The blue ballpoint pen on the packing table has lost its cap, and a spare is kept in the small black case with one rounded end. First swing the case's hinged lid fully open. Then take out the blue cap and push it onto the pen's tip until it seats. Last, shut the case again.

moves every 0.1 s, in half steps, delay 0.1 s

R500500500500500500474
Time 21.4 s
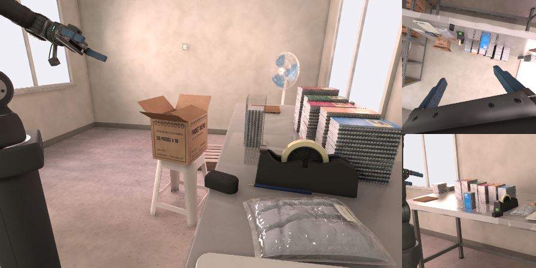C518 R416492446589533469515543589110

R516502497504512507500
R541506496513532515500
R568514491522552522500
R590524486528566529500
R606536477532570530500
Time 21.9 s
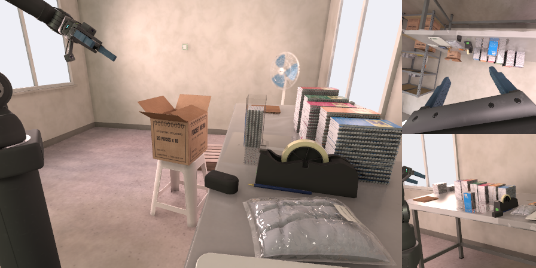C518 R429495444569551449538535586084

R614544470535570525500
R616550461538568520500
R611550454536562516500
R613554445536558514500
R604554438534554508500
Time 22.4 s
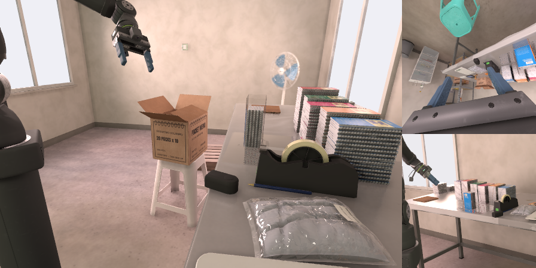C518 R458507433524578442576521561084

R602556430533550504500
R601558422532548502500
R592556418530544501500
R587556411529544499500
R580554408529540497500
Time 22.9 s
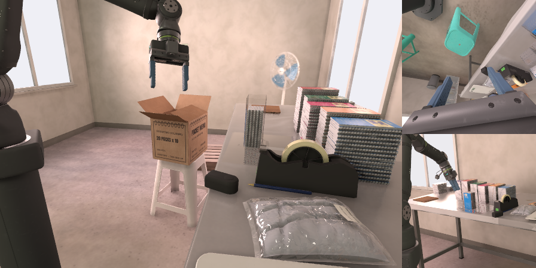C518 R480521415502591459594512531084

R575556401528538495500
R568554397525536494500
R562552392525536492500
R556552386525536492500
R547552384524536490500
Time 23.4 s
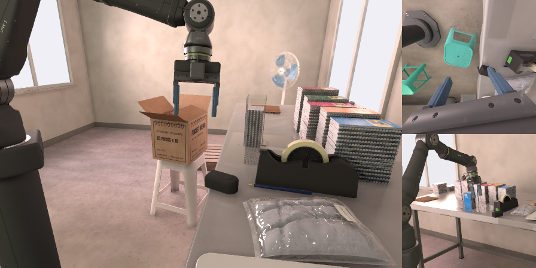C518 R500536386495599486600504496084

R541548391520532491500
R532544397518528490500
R519530429512518492500
R507512468505508496500
hold
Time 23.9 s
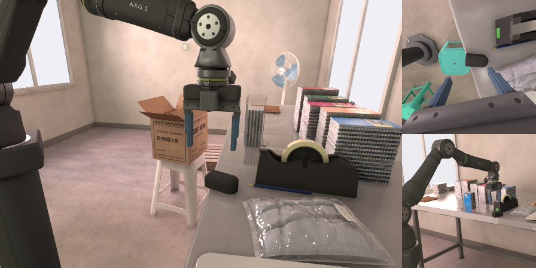C518 R507545365500600500597500476084

R500500500
hold
hold
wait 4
R508518499500514500500
R519536500500528500500
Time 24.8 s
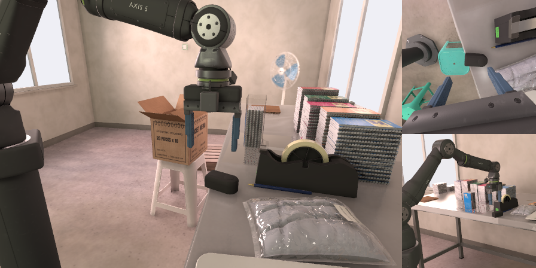C518 R508546365500600500596500473084

R527554500500538500500
R527556500500540500500
R520554498500530500500
R513544500499518498500
R506538500
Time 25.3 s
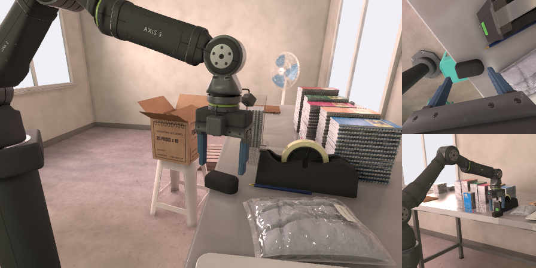C518 R513559365500600500585500447084

R502532499500502500460
R499520498500500500460
R500506500500500500460
hold
hold
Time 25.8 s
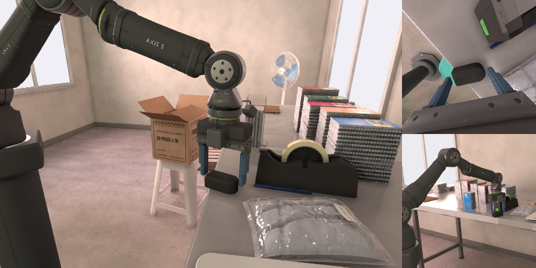C518 R513563365500600500584500447072

R500500500500500500460
R500500500500500500490
R500500500500500500490
R500500500500500500490
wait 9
R500500481500490500500
R501500462500480500500
R501500451500476500500
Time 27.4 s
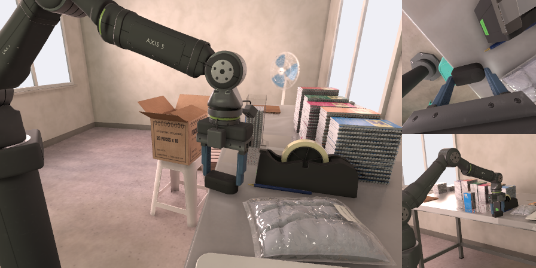C518 R513563362500600500587500450071

R501500456500476500500
R502502466500482500500
R502506479499490498500
R501506489498496494500
R501506496496498489500
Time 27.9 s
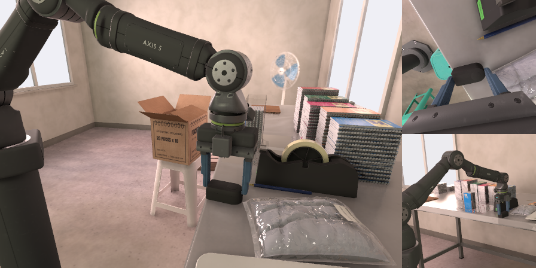C518 R514563354501600500593499464071

R502504499493500483500
R502502499491500480500
R500502500491500478500
R500500500490500476500
R498498501488500468500
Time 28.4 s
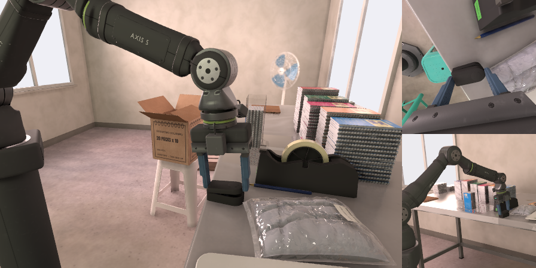C518 R514562353516599494592483465071

R496494501485500461500
R493488504480500450500
R489484506477500442500
R485484507476500438500
R485486505476500438500
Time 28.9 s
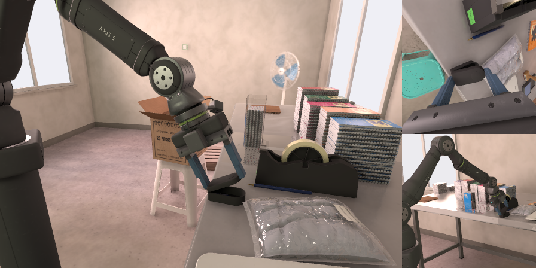C518 R513559354549585481580447470071

R483490507476500438500
R482492508476500438500
R480494509476500438500
R480494509476500438500
R480496509476500438500
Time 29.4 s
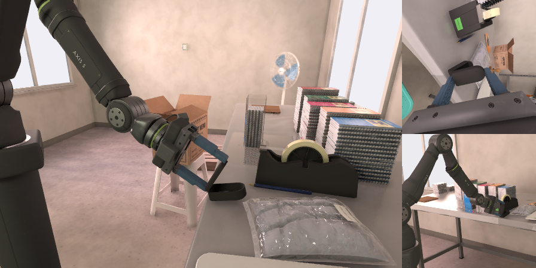C518 R508555356587536467534407488071

R480498509478500438500
R480502509479500442500
R482504508481500447500
R483504507480500452500
R487504506484500457500
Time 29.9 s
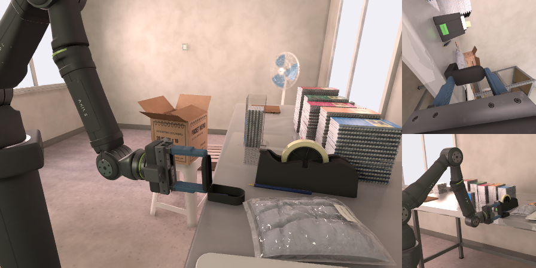C518 R504555357592484465485401506071

R489506504486500462500
R491506505487500466500
R494504502491500480500
R499502503498500492500
hold
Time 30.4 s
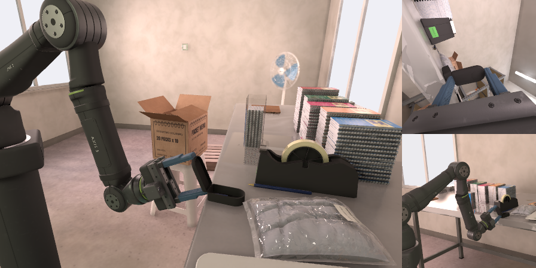C518 R501556358584457468460410516070

hold
hold
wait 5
R500500500500500500510
R500500500500500500508
hold
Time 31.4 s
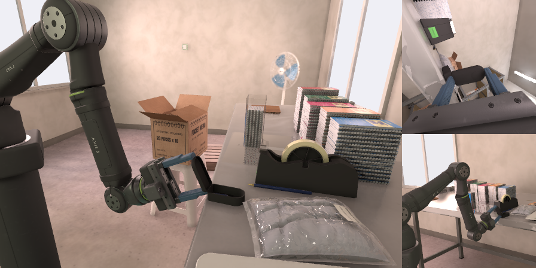C518 R501556358584457468460410515081

hold
R498500501
R489500504507498502500
R479500507514494504500
R472492511535490510500
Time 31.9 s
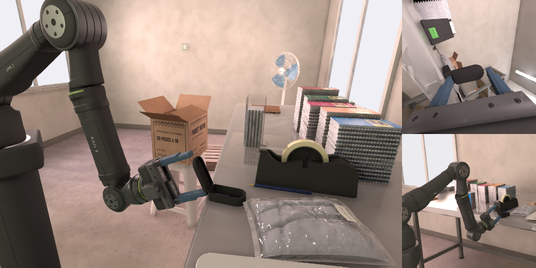C518 R499556359586460468461409510078

R470484512555484516460
R468474512578484519460
R471476509593486523460
R489474506603492520470
R510472497607500519500
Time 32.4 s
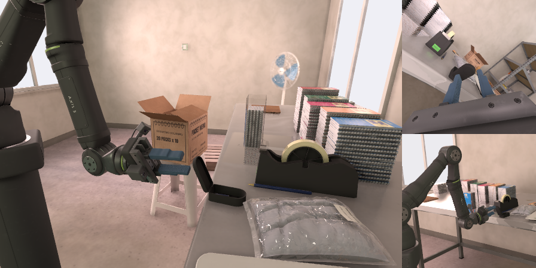C518 R493552361593494464476415452038

R517468495608510516500
R509464495604520517500
R502464499602528522500
R500468500593532529500
R525488492569526545500
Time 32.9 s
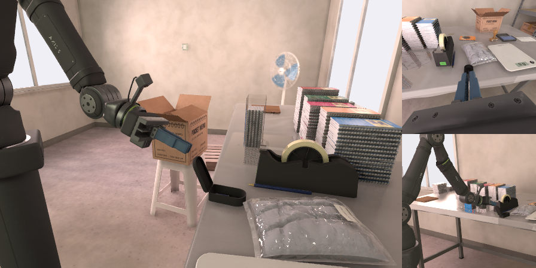C518 R495542361583546468470489405006

R555506481547516561500
R568514476534506569500
R555510476529502571500
R551510482529500571500
R551532482525500566500
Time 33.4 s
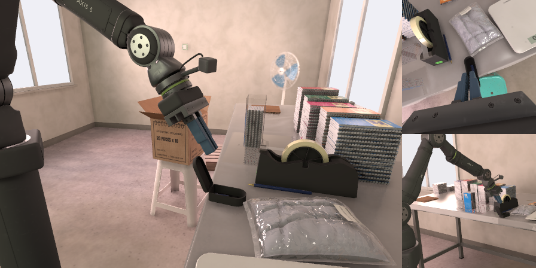C518 R508543356545588483464500407006

R553554481521498558500
R541564485518498551500
R524552490515500541500
R511530494510500524500
R504514499
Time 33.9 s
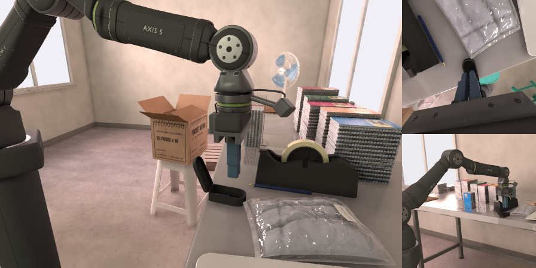C518 R518555352501600499465500406006

hold
hold
hold
hold
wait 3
R502524499500498500500
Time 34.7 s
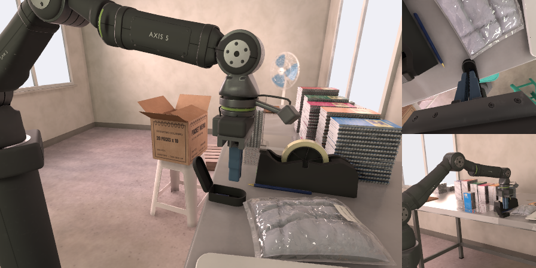C518 R518556352500600500465500406006

R501546497500496500500
R501552497
R502538499500498500500
R502530499
R500522500
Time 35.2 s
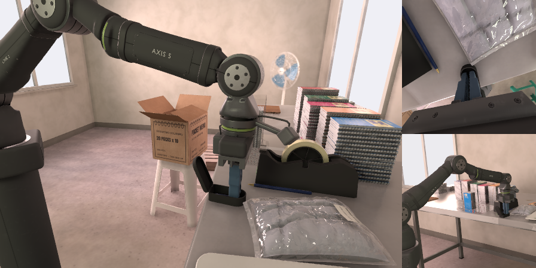C518 R519566352500600500467500406006

R500510500
hold
hold
R500500500500500500494
hold
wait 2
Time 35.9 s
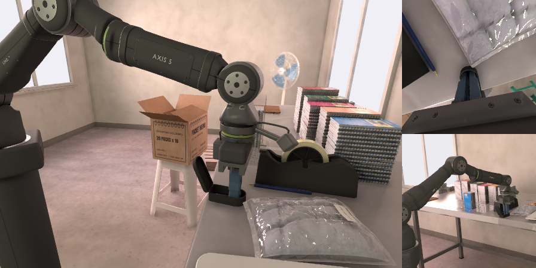C518 R519567352500600500467500406000

R500496500
R500482500
R500468500
R500464500
R500472500
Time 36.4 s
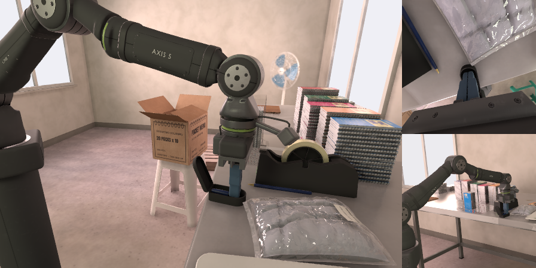C518 R519564352500600500467500406000

hold
hold
hold
hold
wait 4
R510500520
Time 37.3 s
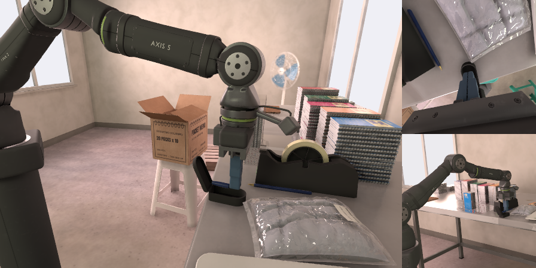C518 R519561352500600500467500406000

R520500538500498500500
R519508553500490500500
R510518551500484500500
R503528541500484500500
R498532521500490500500
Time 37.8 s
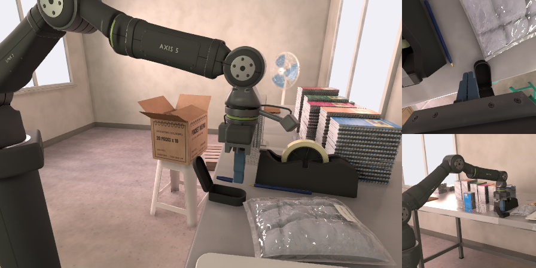C518 R522563362500600500474500403000

R498528507
R501522502500498500516
R499512498
hold
R500502500
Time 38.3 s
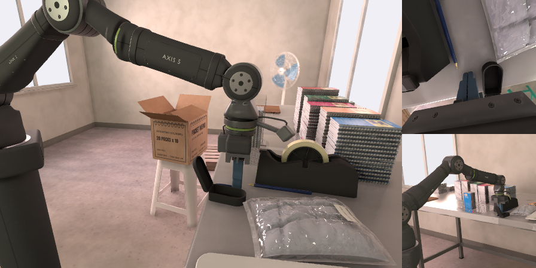C518 R522568364500600500478500403000

hold
hold
hold
hold
R507476502499502496497
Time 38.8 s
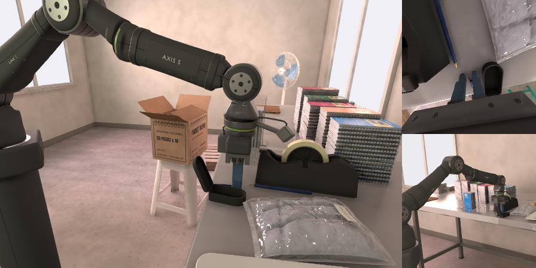C518 R522569364500600500478500403016

R515456508497504490500
R533454517496506482500
R543472522495510478500
R533486517497508484500
hold
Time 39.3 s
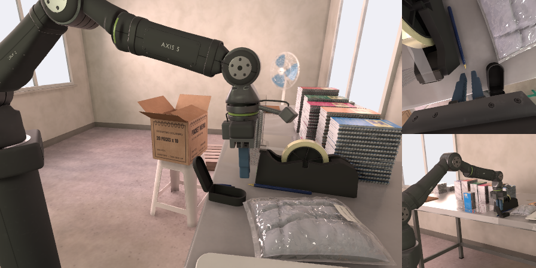C518 R528561367512599497472500404013

R502502499499500498500
R500500500
hold
hold
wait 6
R501520497
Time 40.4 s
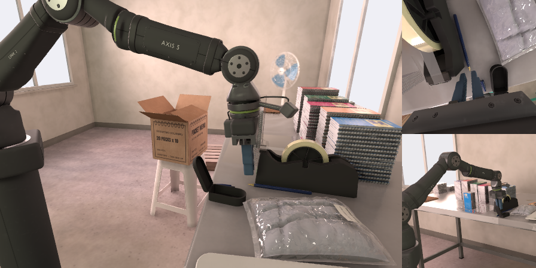C518 R529560367513599496472500404013

R501538496
R501540496
R499528496
R499516492
R498510486
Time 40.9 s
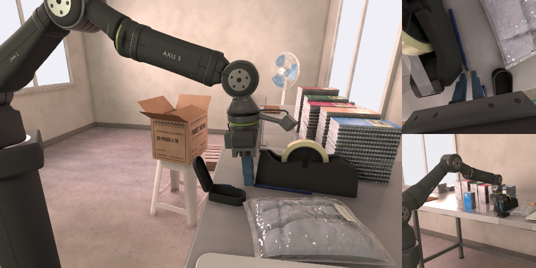C518 R529568366513599496472500404013

R497504478
R497502470
R497500463
R499500465
R501488477
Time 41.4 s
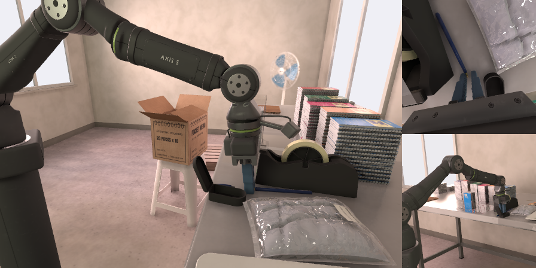C518 R528569360513599496472500404013

R507480489500496500500
R526478496500486500500
R545488496500474500500
R556496497500466500500
R552498498499466498500
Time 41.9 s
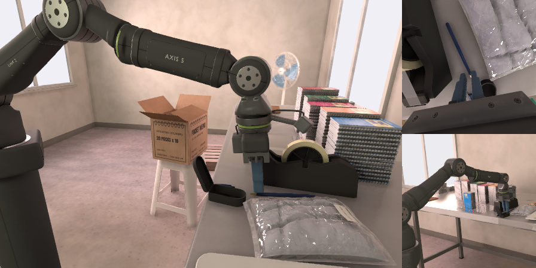C518 R535565357513599498484500401013

R534500500499478498500
hold
R502500499500498500500
hold
hold
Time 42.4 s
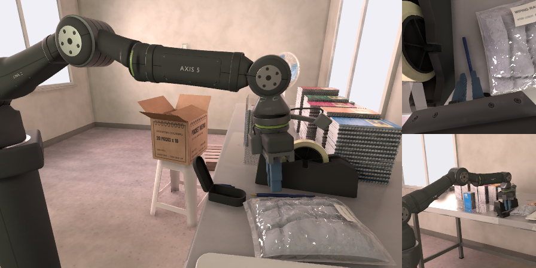C518 R540565357514599500498500400013

hold
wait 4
R503508495500506500500
R503516491500510500500
R501520491500508500500
R501516496500504500500
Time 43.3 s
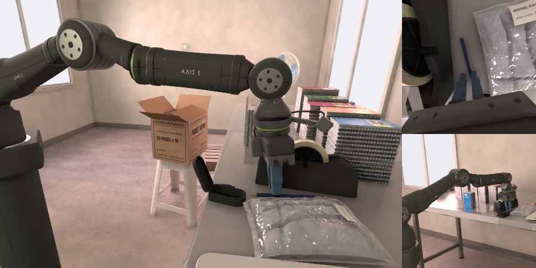C518 R541567355514599499493500400013

R499512498
R500506500
hold
R500500500500500500487
R500500500
hold
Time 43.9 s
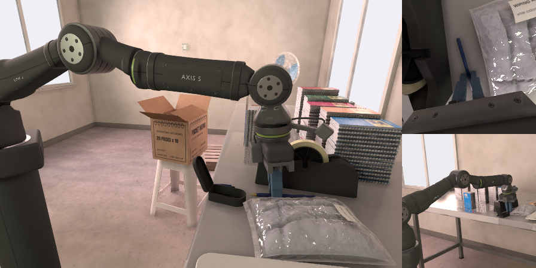C518 R541569355514599499492500400013

hold
hold
hold
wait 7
R488498508500514500500
R476496516500528500500
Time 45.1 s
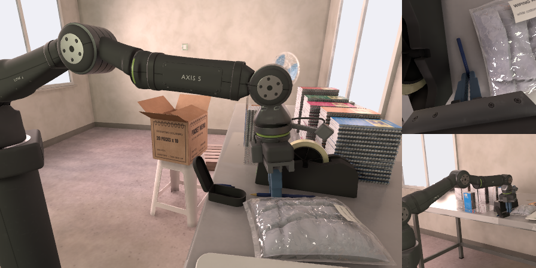C518 R540569356514599499489500401007

R467496523500524500500
R467500523500512500500
R478500515
hold
R498502501
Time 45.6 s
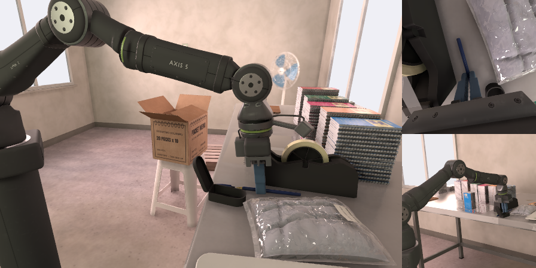C518 R534568360514599497478500403007

hold
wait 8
R492500502
R485500505
R481500506
R480502504
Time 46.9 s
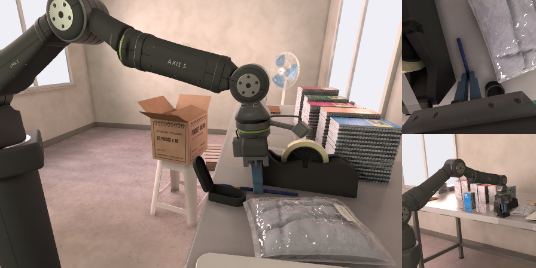C518 R532568360514599497478500403007

R480500504
R482500504
R485500505
R488500502
hold
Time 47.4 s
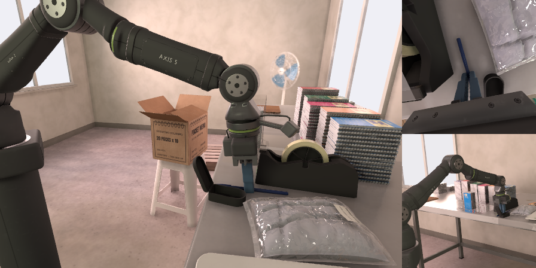C518 R528568361514599497478500403007

R496500501
hold
hold
hold
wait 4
R500488500502500514500
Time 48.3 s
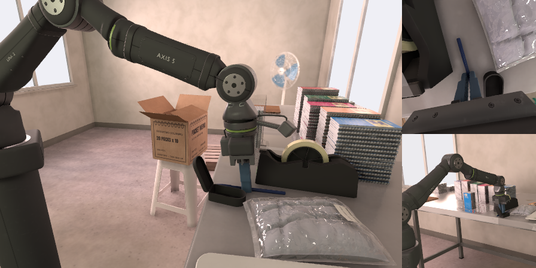C518 R527568362514599497478500403007

R500472500506500525500
R500450500505500523500
R497430499504504513500
R485412492502530508500
R468412485501560504500
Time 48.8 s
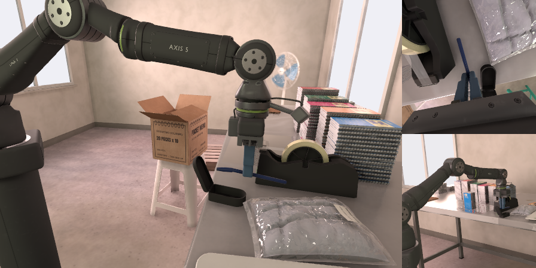C518 R526555361499600500470500404007

R453424477501586502500
R443446474501602502500
R440470471501608502500
R441480473500608500500
R440490471500610500500
